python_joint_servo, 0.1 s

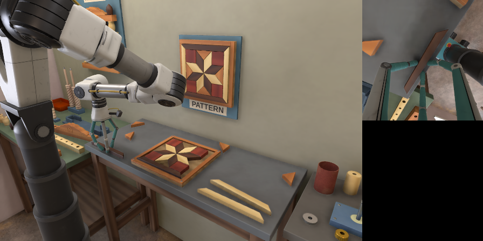R joints 55 14 -104 118 49 -88 -71, 298 96 15, 0 0 -100, -100 0 0, 30, tips 0 -22 199, 18 11 199, -19 11 200. Torso joints 495. Base. Camera -253 -787 563, 71 58 -40, 62 -78 -4
arm.servo_j([0.958, 0.251, -1.818, 2.066, 0.862, -1.538, -1.233])
arm.gripper.move(0.030)
arm.move_thumb(0.000, -0.022, 0.199)
arm.move_index(0.018, 0.011, 0.199)
arm.move_middle(-0.019, 0.011, 0.200)
torso.move(0.495)
base.move(0.000, 0.000, 0.000)

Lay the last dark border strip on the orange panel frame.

arm.gripper.move(0.009)
arm.move_thumb(0.000, -0.016, 0.198)
arm.move_index(0.011, 0.006, 0.197)
arm.move_middle(-0.012, 0.007, 0.198)
